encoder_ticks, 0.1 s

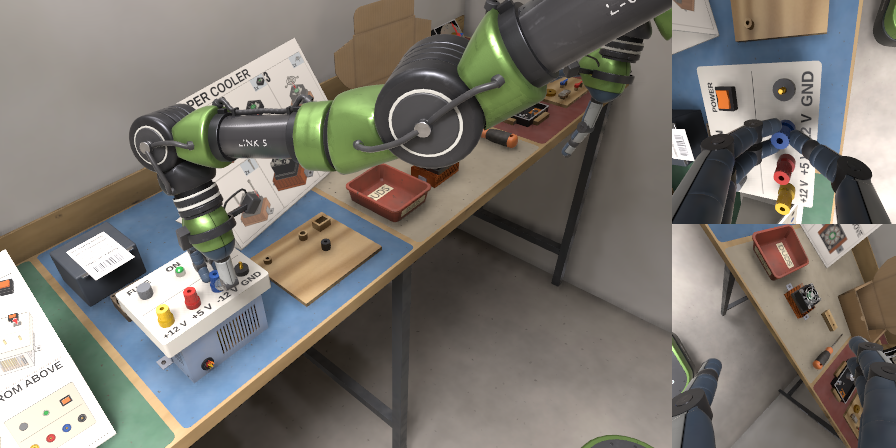R joints -14 -3 116 20 -113 31, 491 -79 217, 57 14 -81, 80 -30 51, 126, tips 0 -75 146, 12 74 147, -12 74 147. L joints 35 44 38 -14 -105 -32, 575 574 143, 23 1 -97, -97 -6 -23, 6, tips 0 13 145, 12 -11 146, -12 -11 146. Torso joints 826. Base. Camera -30 727 703, 66 -41 -63, -57 -82 -7
1884,2018,3373,2275,768,2405,126,0,-75,146,12,74,147,-12,74,147,2445,2546,2484,1893,856,1679,6,0,13,145,12,-11,146,-12,-11,146,826,0,0,2048

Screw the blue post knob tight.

1884,2018,3373,2275,768,2405,126,0,-75,146,12,74,147,-12,74,147,2436,2523,2526,1766,976,1282,0,0,0,140,12,-3,143,-12,-3,143,826,0,0,2048
